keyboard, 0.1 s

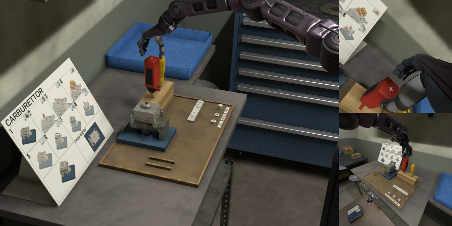R -50 848 1752, 0 100 0, -94 0 35, 54, tips 12 6 105, 18 72 105, 3 73 105, -10 73 102, -23 75 92. Base. Camera 2002, 1 53 85, 100 -1 0

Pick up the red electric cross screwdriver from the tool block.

> a1 f6 w2 e2
